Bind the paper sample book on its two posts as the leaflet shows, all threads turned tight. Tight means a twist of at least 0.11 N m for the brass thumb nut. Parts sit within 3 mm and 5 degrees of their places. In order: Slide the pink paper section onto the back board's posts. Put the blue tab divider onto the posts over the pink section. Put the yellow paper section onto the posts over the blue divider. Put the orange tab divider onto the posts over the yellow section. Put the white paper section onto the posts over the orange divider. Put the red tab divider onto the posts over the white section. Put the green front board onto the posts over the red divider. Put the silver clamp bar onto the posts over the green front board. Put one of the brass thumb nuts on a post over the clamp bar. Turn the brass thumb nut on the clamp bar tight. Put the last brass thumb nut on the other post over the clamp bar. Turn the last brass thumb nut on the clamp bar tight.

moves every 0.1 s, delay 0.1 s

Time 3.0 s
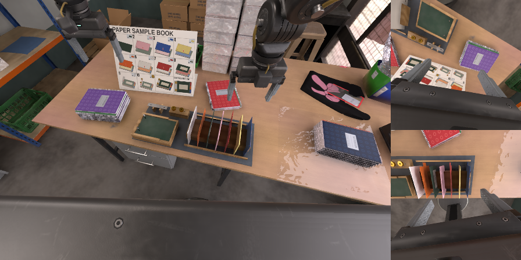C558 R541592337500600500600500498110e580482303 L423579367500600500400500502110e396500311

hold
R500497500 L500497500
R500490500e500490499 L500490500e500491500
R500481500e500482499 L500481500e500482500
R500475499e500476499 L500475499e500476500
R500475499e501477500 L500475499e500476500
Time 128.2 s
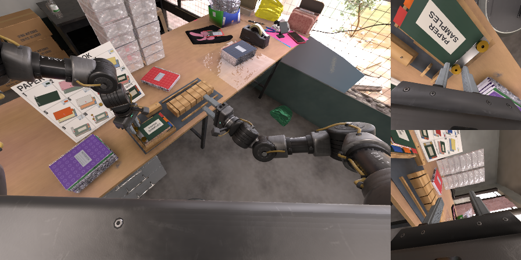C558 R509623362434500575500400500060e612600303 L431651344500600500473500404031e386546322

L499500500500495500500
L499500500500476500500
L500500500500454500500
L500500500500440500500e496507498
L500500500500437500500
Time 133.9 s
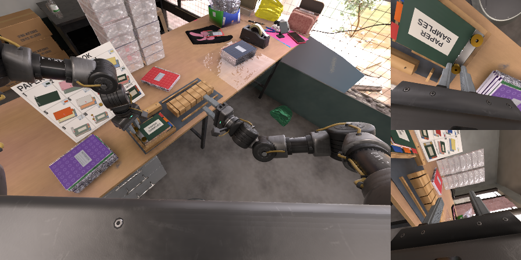C558 R509623362434500575500400500060e612600303 L431651344500600500453500412021e386547322

hold
hold
L499500500500496500500
L499500500500476500500
L499500500500454500500
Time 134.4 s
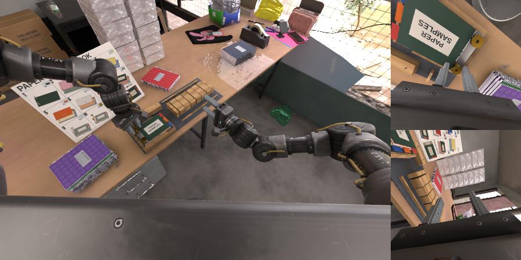C558 R509623362434500575500400500060e612600303 L431651344500600500454500411031e386547322

L500500500500440500500
L500500500500437500500e496508498
L500500500500436500500
L500500499500436500500
L500500499500436500500e497507498
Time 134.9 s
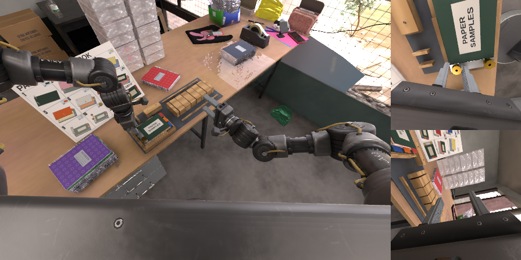C558 R509623362434500575500400500060e612600303 L431651344500600500552500414031e384551320

L500500500500436500500
L500500500500437500500
L500501499500437500500
L500500500501437500500
L500500500500436500500e499506499
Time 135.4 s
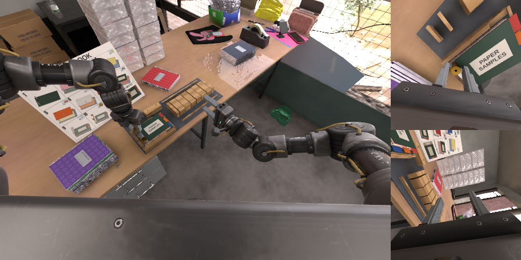C558 R509623362434500575500400500060e612600303 L431651344500600500600500493031e383555319

L500499500500436500500
L500500500500436500500
L500500500500436500500e498506498
L500500500500436500500e503498502
L500500500500437500500
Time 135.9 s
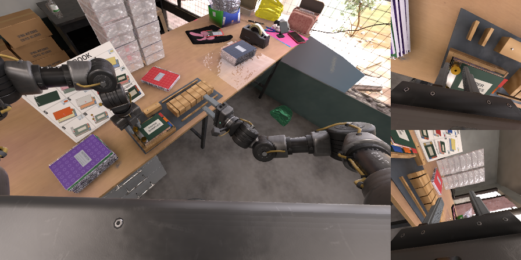C558 R509623362434500575500400500060e612600303 L430651344500600500553500585031e381558318

L501500500500437500500
L500500500500437500500e500501500
L500500500500436500500e502494502
L500499500500437500500
L500499499500440500469
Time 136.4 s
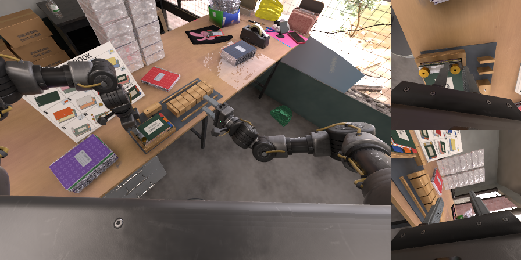C558 R509624362434500575500400500060e612600303 L431652344500600501451499587031e382558318

L500500499500460500500
hold
hold
L500500500500504500500
L500500500500525500500
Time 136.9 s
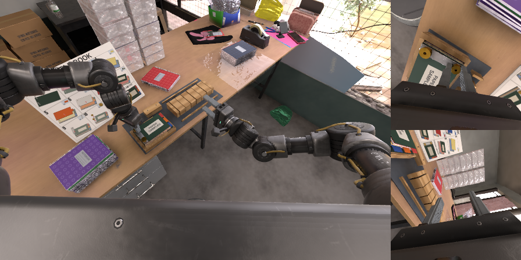C558 R509624362434500575500400500060e612600303 L431652344500600500412499547021e382559318

L500500500500548500500e503492503
L500500500499563500500
L500500500499567500500
L500500500500567500500
L500500500500567500500e502490502
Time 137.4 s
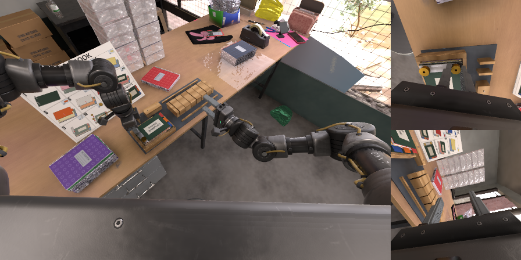C558 R509623362434500575500400500060e612600303 L431651344500600500478500598021e382556319

L500500501500567500500
L500500501500566500500
L500500501500567500500e504490503
L500500501500567500500
L500500501500567500500
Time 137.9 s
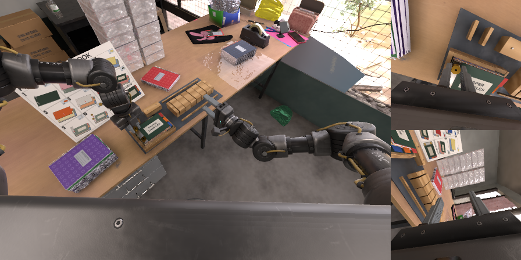C558 R509623362434500575500400500060e612600304 L431651344500600500571500571021e383552320

L500500501500567500500
L500500501500566500500e507488504
L500500501500567500500
L500500501500567500500e503493502
L500500501500567500500e500502500
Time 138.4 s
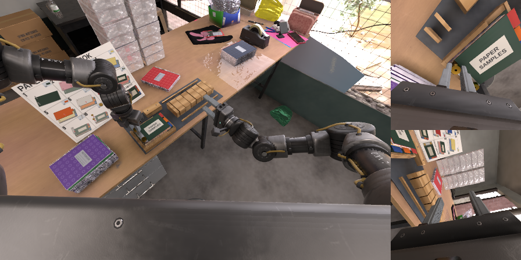C558 R509624362434500575500400500060e612600303 L431652344500600500590500456021e386547322

L500500501500567500500
L500500501500567500500e499501500
L500500501500567500500
L500500501500567500500
L500500501500567500500
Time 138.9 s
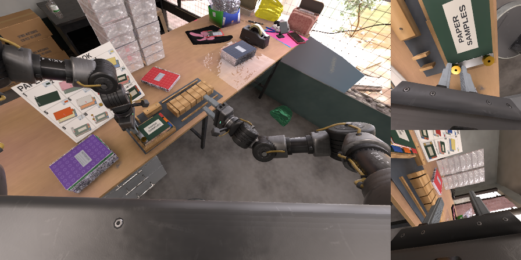C558 R509623362434500575500400500060e612600303 L430652344500600500511500401021e386547322

L500500501500564500500
L500500500500542500500
L501499500500519500500
hold
hold
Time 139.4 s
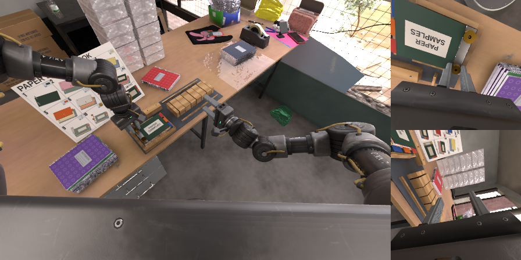C558 R509624362434500575500400500060e612600303 L430652344500600500434500424020e387544322

L500500501500508500500
L500500501500516500500
L500499500500521500500
L501499500500521500500
L501499500500515500500
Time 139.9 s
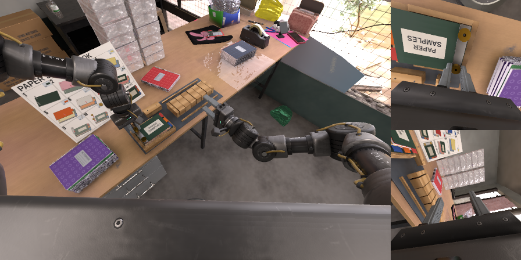C558 R509624362434500575500400500060e612600303 L430652344500600500421500439019e388544322

hold
L501499500500503500500
hold
hold
L500499500500501500521
hold
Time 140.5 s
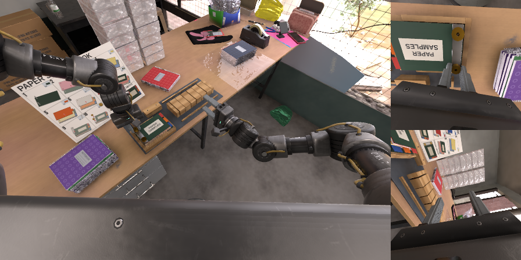C558 R509623362434500575500400500060e612600303 L431652344500600500416500446019e388543323

hold
L500500500
hold
hold
L500494499
L500483499
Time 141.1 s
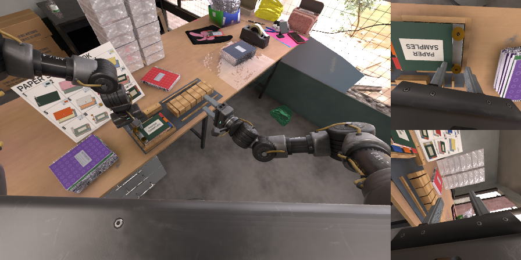C558 R509624362434500575500400500060e612600303 L431651344500600500415500447040e388543323

L498468496500500500539
L494455491
L489449484
L484450478500500500500e475464475
L484457478e477469475
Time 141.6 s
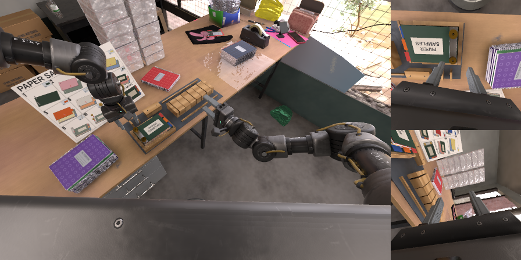C558 R509624362434500575500400500060e612600303 L429636341500600500415500447059e383533318

L487468482e484477480
L492480489
L496491495
hold
hold
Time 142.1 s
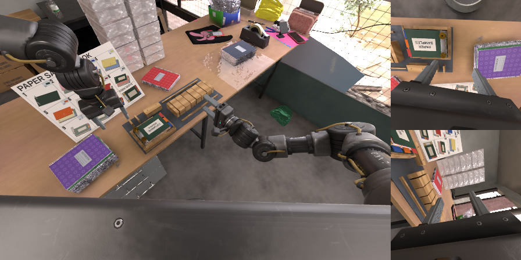C558 R509623362434500575500400500060e612600303 L423621334500600500415500447079e376522309

hold
hold
hold
hold
hold
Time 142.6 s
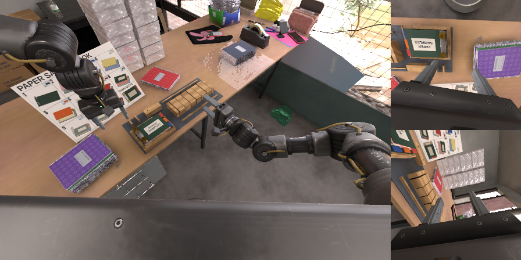C558 R509623362434500575500400500060e612600303 L423621334500600500415500447079e376522309

hold
hold
hold
hold
hold
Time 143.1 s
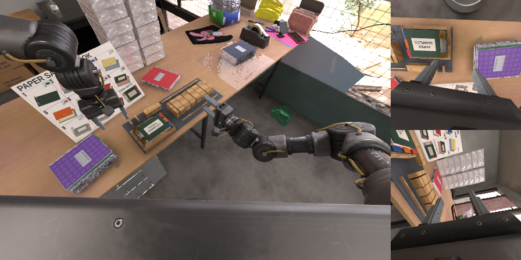C558 R509623362434500575500400500060e612600303 L423621334500600500415500447079e376522309

done
